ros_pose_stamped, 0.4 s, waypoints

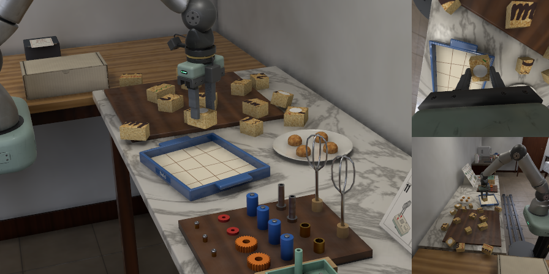R 519 -171 899, -1 1 -100, 85 53 0, 42. Base. Camera 112 -1575 1441, 26 89 -38, 95 -30 -5
pose: {position: {x: 0.5186, y: -0.1712, z: 0.8991}, orientation: {x: -0.485, y: -0.875, z: -0.001, w: 0.006}}
gripper: {position: 0.0419}
base: {forward: 0.0000, left: 0.0000, turn_left: 0.000}

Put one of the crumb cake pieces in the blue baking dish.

pose: {position: {x: 0.5620, y: -0.3259, z: 0.8924}, orientation: {x: -0.610, y: -0.792, z: -0.002, w: 0.005}}
gripper: {position: 0.0403}
base: {forward: 0.0000, left: -0.0001, turn_left: 0.000}
